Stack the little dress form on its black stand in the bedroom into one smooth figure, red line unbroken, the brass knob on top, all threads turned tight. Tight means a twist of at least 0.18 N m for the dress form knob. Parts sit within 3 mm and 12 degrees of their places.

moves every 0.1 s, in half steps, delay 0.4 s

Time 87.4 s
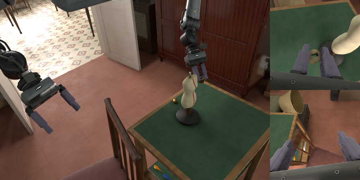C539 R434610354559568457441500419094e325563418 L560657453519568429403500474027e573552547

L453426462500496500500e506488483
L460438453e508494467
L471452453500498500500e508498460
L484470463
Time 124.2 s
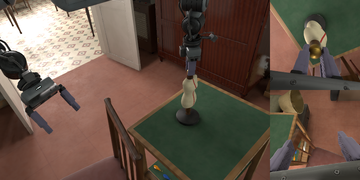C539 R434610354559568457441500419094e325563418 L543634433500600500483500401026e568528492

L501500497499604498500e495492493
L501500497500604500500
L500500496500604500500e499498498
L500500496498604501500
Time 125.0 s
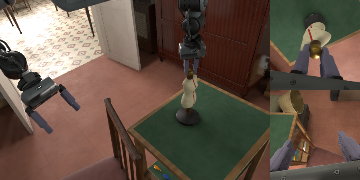C539 R434610354559568457441500419094e325563418 L544634433500600500405500530026e566523490

L499502496498604501500
L499502498498602501500
L499502498500594500500
L497500499500578500513
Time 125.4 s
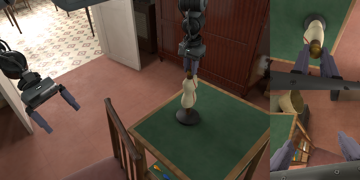C539 R434610354559568457441500419094e325563418 L544634433500600500447500585026e566524490

L497500499500546500500
hold
hold
hold
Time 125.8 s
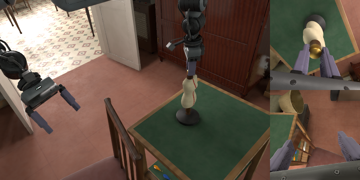C539 R434610354559568457441500419094e325563418 L544634433500600500518500598026e565520488

L500502500500500500500
hold
hold
hold
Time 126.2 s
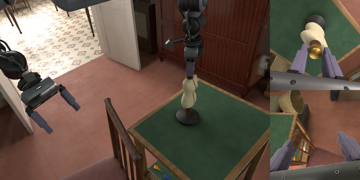C539 R434610354559568457441500419094e325563418 L543634433500600500530500595039e565520488

L500500500500466500500
L500500500500432500500
L500500500500412500500
L500500500500400500500
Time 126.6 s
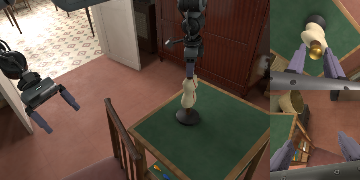C539 R434610354559568457441500419094e325563418 L543635433500600500527500596039e565520488

L500500500500396500500
L500500500500396500500e505514507
L502500499500396500500
L500500500500396500500
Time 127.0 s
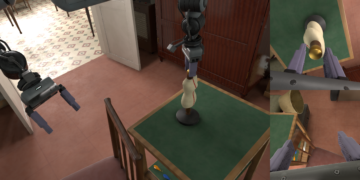C539 R434610354559568457441500419094e325563418 L543635433500600500468500595039e567525490

L500500500500396500500
L500500500500396500500
L500500500500396500500
L500500500500396500500e503516503
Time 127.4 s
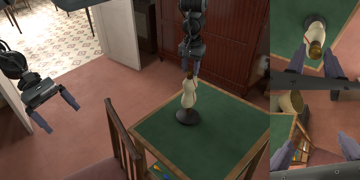C539 R434610354559568457441500419094e325563418 L543635433500600500409500542039e568529492

L500500500500396500500
L500500500500396500500
L500500500500396500500
L500500500500396500500e501512502
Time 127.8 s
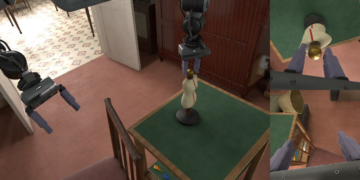C539 R434610354559568457441500419094e325563418 L543635433500600500411500455039e569533494

L501500502502396499500
L500500500500396500500
L500502500500396500500e500502500
L500500500500396500500
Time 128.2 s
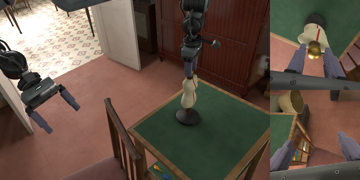C539 R434610354559568457441500419094e325563418 L543635433500600500461500408039e569537495

L499498498500396500500e500502500
L500500500500396500500e499498498
L500500500500396500500e499496498
L500500500500396500500
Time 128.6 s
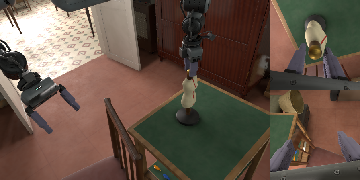C539 R434610354559568457441500419094e325563418 L543634432500600500539500408039e569539496

L500500500500396500500e500500500
L500502500500396500500e500496500
L500500500500396500500
L500500500501398502500e500508500
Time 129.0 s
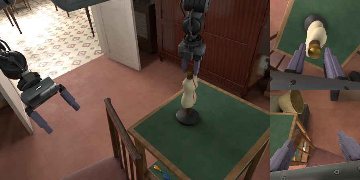C539 R434610354559568457441500419094e325563418 L543634433500600500593500464039e569539496

L500500500500408500500
L500498500500422500500
L498500501500454500500
hold
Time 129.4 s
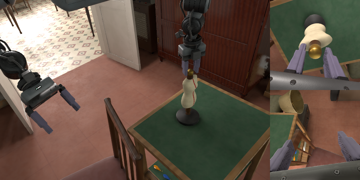C539 R434610354559568457441500419094e325563418 L544635433500600500587500549039e569540496

hold
L500500500500500500474
hold
hold
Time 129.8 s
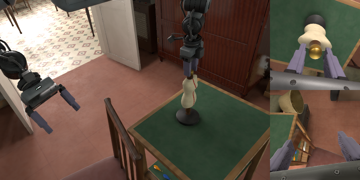C539 R434610354559568457441500419094e325563418 L543634433500600500569500572039e569542496

hold
hold
hold
hold
hold
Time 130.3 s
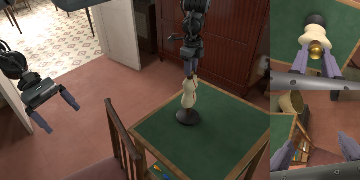C539 R434610354559568457441500419094e325563418 L544634433500600500569500572027e569542496

hold
L499502498500534500500
L499502498500570500500
L500504500500590500500e500484494
L500504500500600500500
L500504500500604500500
L500506500500606500500
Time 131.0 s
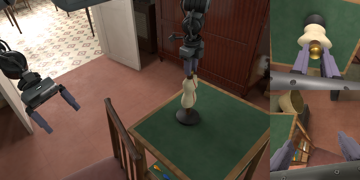C539 R434610354559568457441500419094e325563418 L544634433500600500590500544027e569541496

L500506500500606500500e498484494
L500506500500606500500
L500506500500606500500
L500506500500606500500e496478491
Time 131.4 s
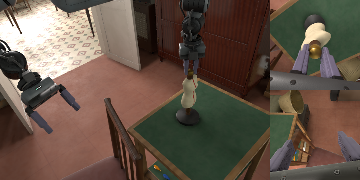C539 R434610354559568457441500419094e325564418 L543634433500600500594500466027e569537495

L502506499500608500500
L502506499500606500500
L502506499500606500500
L502506499500606500500
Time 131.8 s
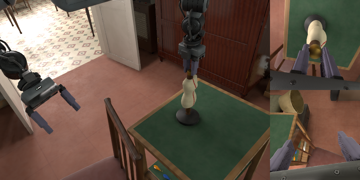C539 R434610354559568457441500419094e325563418 L543635433500600500550500413027e569533493

L502506499500606500500e493478488
L501506497499606498500
L501506497499606498500
L501506497500606500500
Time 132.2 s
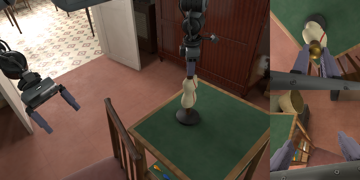C539 R434610354559568457441500419094e325563418 L543635433500600500471500404027e568529492

L501506497500606500500e495496493
L501506497500606500500
L499506498498606501500e500504500
L499506498497606499500
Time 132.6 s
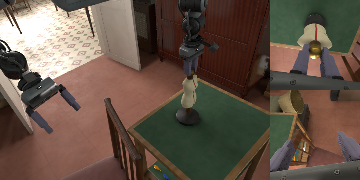C539 R434610354559568457441500419094e325563418 L543635433500600500411500455027e566524490

L499506498498606501500e503508503
L499506498498606501500
L499506496498608501500e500504500
L499506498500606500500
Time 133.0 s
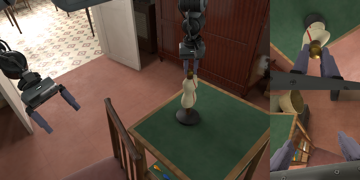C539 R434610354559568457441500419094e325563418 L544635433500600500410500543027e566523490

L499506498500596500500
L499506498500580500500
L499506498498548501500
L499506498498518501500
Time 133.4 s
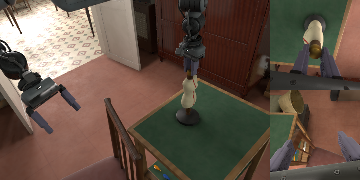C539 R434610355559568457441500419094e325564418 L544635433500600500458500591027e566523490

L499506498500506500500
hold
L499504498500502500524
hold
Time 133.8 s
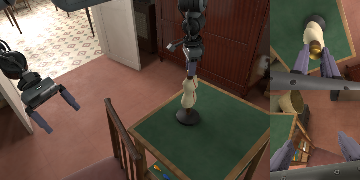C539 R434610354559568457441500419094e325563418 L543635433500600500495500600027e565522489

hold
hold
L500504500
hold
hold
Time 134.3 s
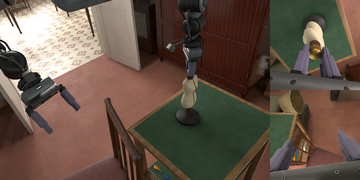C539 R434610354559568457441500419094e325564418 L543635433500600500496500600028e565522488

hold
L500486500500500500510
L500468500
L499454503
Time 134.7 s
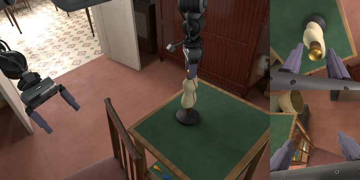C539 R434610354559568457441500419094e325563418 L543635433500600500496500600051e565522488

L496446512
L483450534
L470460555
L464472568
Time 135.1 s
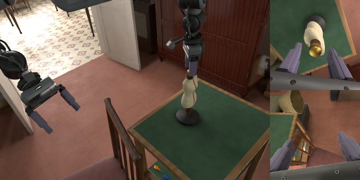C539 R434609354559568457441500419094e325563418 L543629433500600500496500600061e566518490

L465480570500500500500
L469484564
L471488552
L478492538
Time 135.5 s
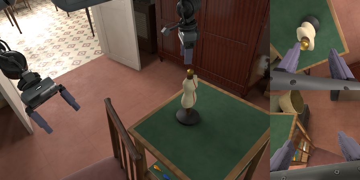C539 R434610354559568457441500419094e325563418 L537619446500600500496500600061e569513499

L486494525
L494498511
L499500503
hold
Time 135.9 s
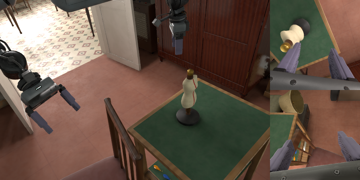C539 R434610354559568457441500419094e325563418 L531617456500600500496500600061e571512506

hold
hold
hold
hold
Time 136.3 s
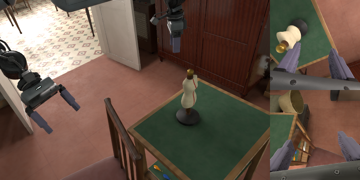C539 R434610354559568457441500419094e325563418 L531617457500600500496500600061e571512507

hold
hold
hold
hold
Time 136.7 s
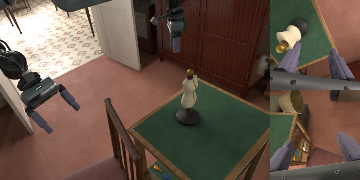C539 R434610354559568457441500419094e325563418 L531617457500600500496500600061e571512507

hold
hold
hold
hold
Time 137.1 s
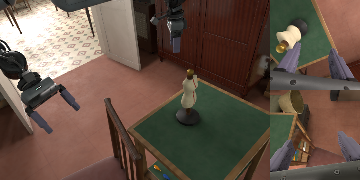C539 R434610354559568457441500419094e325563418 L531617457500600500496500600061e571512507

done
